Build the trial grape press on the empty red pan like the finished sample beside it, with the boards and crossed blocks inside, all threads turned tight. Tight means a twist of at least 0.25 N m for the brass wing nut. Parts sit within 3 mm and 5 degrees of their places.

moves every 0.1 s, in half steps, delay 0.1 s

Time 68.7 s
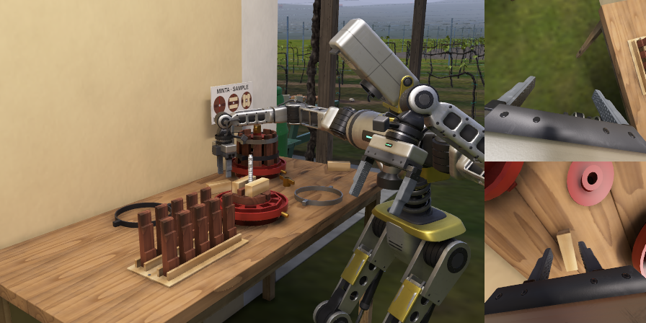C515 R482637695500600500555500417050e553578709 L566584467460590481457500590110e646577469

R500542498500502500500
R500538500
R500526500
R500512500500500500460
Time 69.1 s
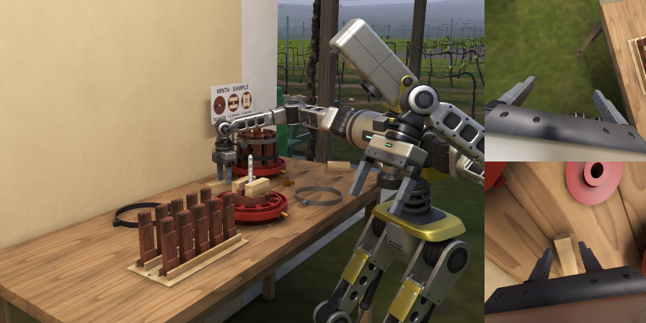C515 R482645694500600500555500416050e552578708 L566584467460590481457500590110e646577469

R500502500500500500460
R500500500500500500460
R500500500500498502490
R500496500500498502490
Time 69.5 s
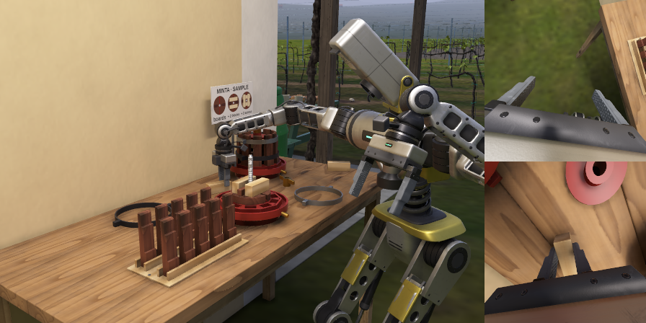C515 R482647694500600500555500416029e551577708 L566584467460590481457500590110e646577469

R500478500500500500490
R500458494498496500500
R500442476500480500500
R501436454500462500500
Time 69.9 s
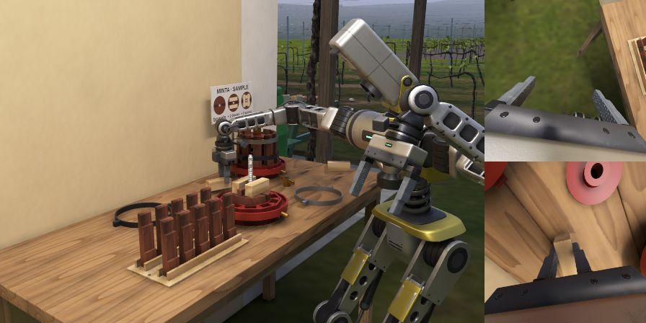C515 R482642694500600500556500417029e553578709 L566584467460590481457500590110e646577469

R501436424500444500500
R502440406500434500500
R502442398500430500500
R504442396500430498500
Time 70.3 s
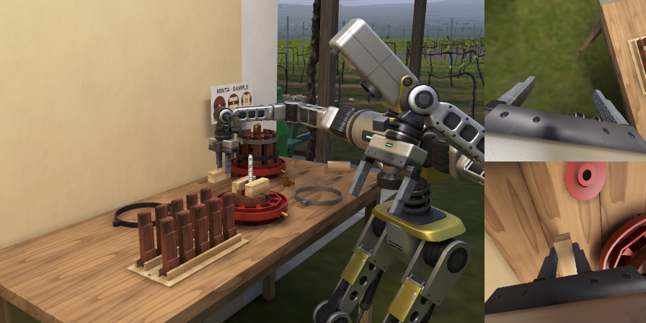C515 R482629679499600500584501445029e549575707 L566584467460590481457500590110e646577469

R504442396500432498500
R502442398500432500500
R502442398500430500500
R504444396498430500500
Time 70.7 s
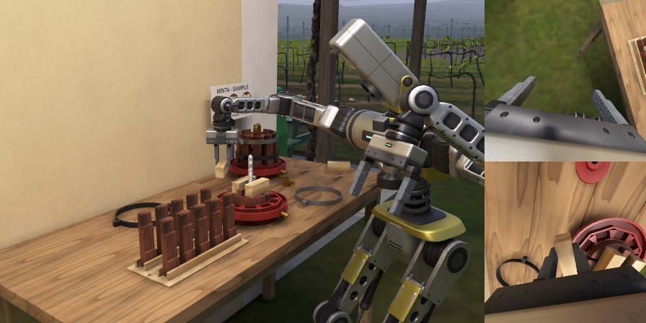C515 R483616656500600500600500495029e540568700 L566584467460590481457500590110e646577469

R508446396498430500500
R514452398500432500500
R532472411500434500500e475470458
R547496427500438500500
